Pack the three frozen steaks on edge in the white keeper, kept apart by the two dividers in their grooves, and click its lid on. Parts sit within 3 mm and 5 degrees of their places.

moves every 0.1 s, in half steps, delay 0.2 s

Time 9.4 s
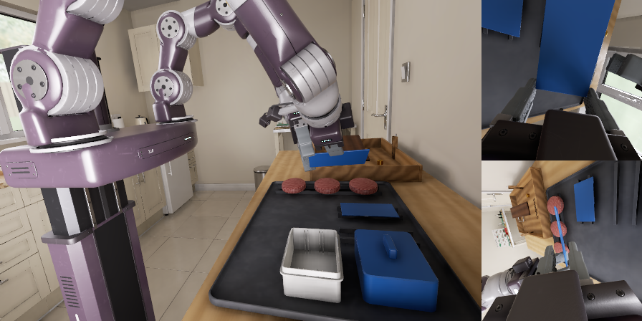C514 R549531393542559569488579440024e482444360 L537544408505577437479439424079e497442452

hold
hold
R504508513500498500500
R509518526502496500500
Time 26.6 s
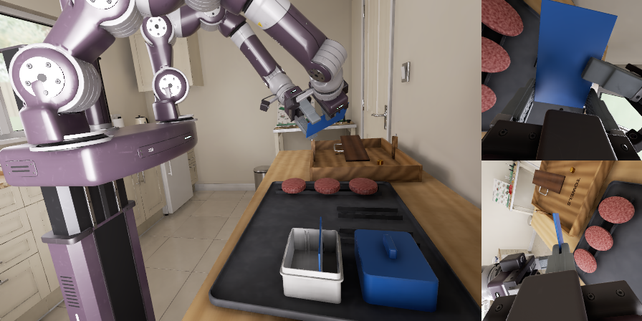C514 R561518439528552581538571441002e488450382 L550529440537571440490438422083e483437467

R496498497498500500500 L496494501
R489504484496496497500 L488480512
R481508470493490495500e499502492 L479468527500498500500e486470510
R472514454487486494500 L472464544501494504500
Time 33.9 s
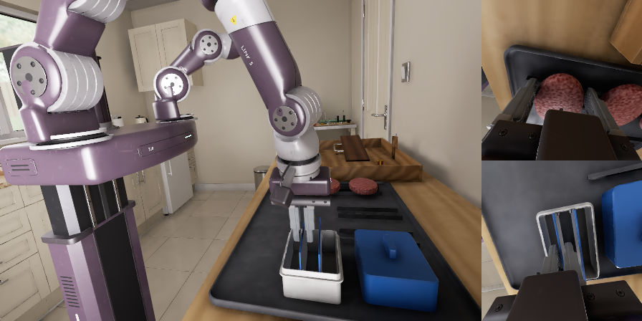C514 R524565363506598519595500470012e484451359 L540578477494598480596500471078e515460480

R513464572517510507500 L509466508497522481500
R516482588521512510528 L510480510498524479500
R519492595523514510500 L512486510498526479500
R519494595523514510500 L513486508498526479500
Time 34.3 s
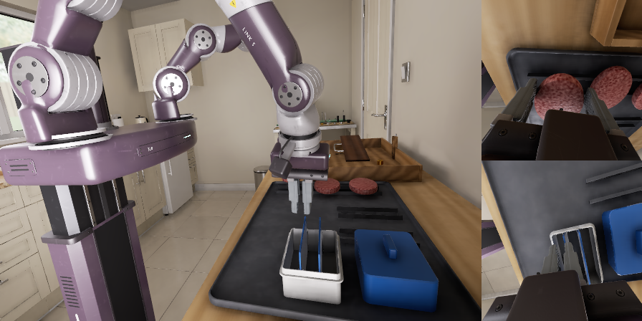C514 R526557375504596528593507464012e482446363 L542571478502598479590489458078e511453481

R517496597524514511500 L511486506498526477500e488494512
R515494594525514509500 L511484508498526477500
R518494593523514508500 L509484508498528477500
R519494595523514508500 L511484506498528477500
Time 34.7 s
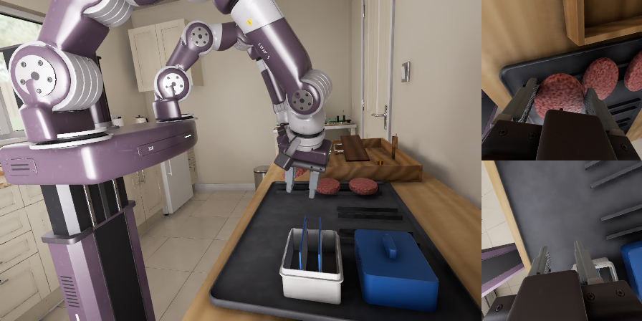C514 R530555397499590543588521457040e486450370 L545568480515596476577474441078e508451483

R519494595524514511500 L511484506498526479500
R520492593524514511500 L509484506498526479500
R520492593525514509500 L509484506498528477500
R518494593523514508500 L511484506498526477500
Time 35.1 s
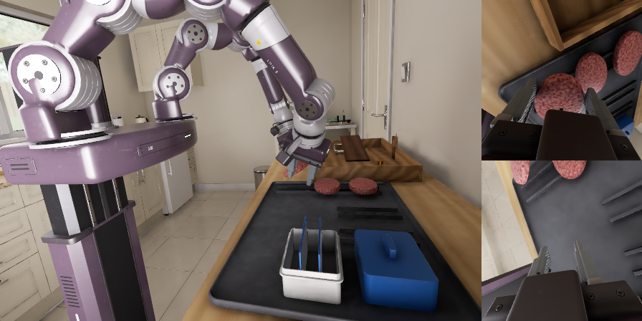C514 R535554418497582557581535453040e489455377 L548565482525592470558461428078e503451485

R518492593523514508500 L509482506498526477500
R519492595523516510500 L507484507498526477500
R520492593523516510500 L509484508498526477500
R520492591525514509500 L509484506498526479500
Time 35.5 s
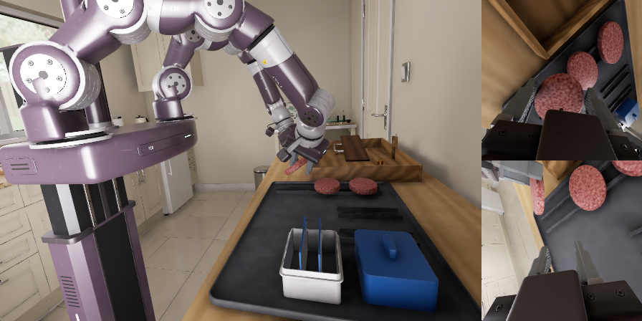C514 R539552439498571570573549452040e492463385 L551562484534587463534452419078e500453488

R520492589525514509500 L507484505498526479500
R519494585521514508500 L505484505498524479500
R512494567517512507500 L506486503499520484500
R508496546513508504500 L502490502500514488500
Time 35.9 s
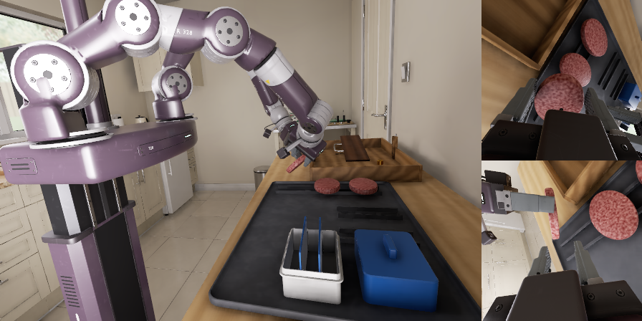C514 R544551459500558581564562455040e493472393 L553559485539580454509447416078e497455491

R504496521
R499498504 L498496498
L498496498500500500500
hold
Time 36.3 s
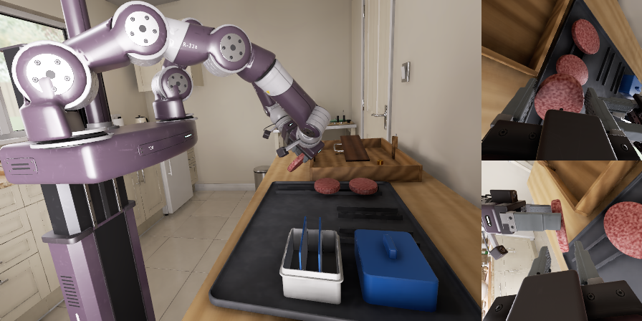C514 R546550468502552585560568457040e493478398 L554558486541577451498447415078e497457493

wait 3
L496498497
hold
L496498499
hold
hold
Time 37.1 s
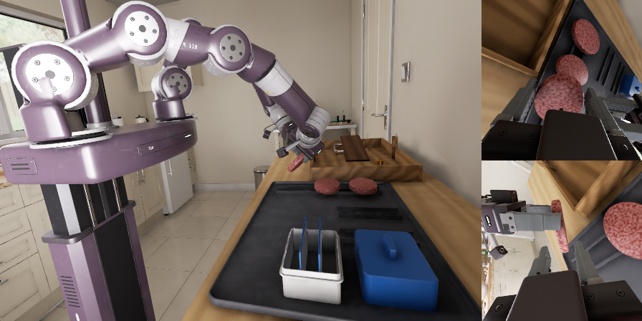C514 R546550468503552585560568457040e493479398 L554558486541577451498447415078e497457493

R498506512
R499514526
R500518533500498500500
R500518533
R500514524500500500500
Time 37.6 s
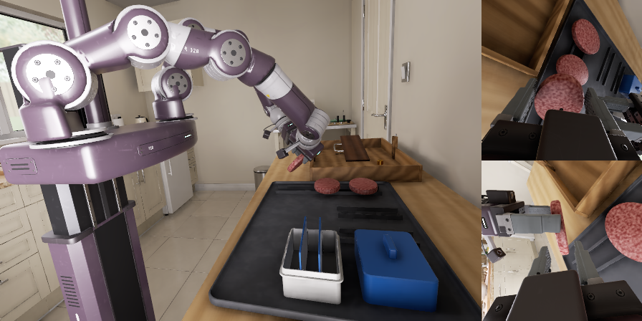C514 R546552471502552585560568457040e493481400 L554558486541577451498447415078e497457493

R497508516 L496496497
R497502508
hold
hold
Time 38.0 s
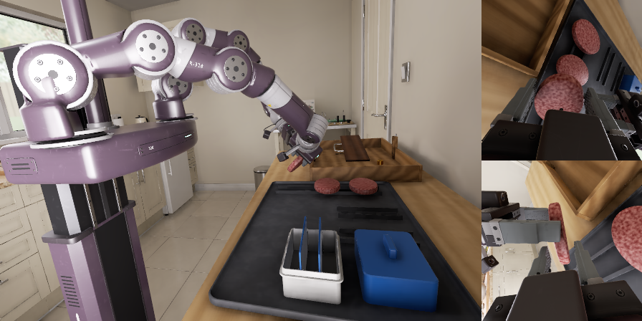C514 R547556477501553585560568457040e493488403 L554558486541577451498447415078e497457493

R496498497500500500460
hold
hold
hold
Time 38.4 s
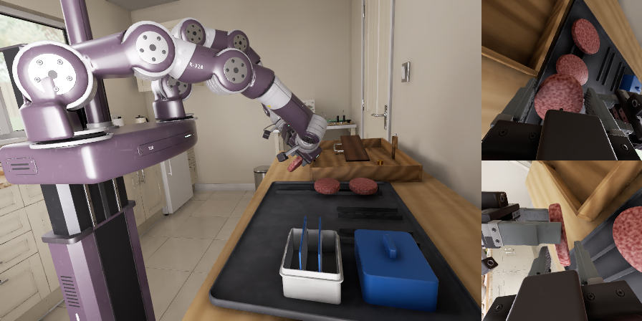C514 R547556477501553585560568457029e493488403 L554558486541577451498447415078e497457493

L498498498500502500516
hold
L496498499
L496496499
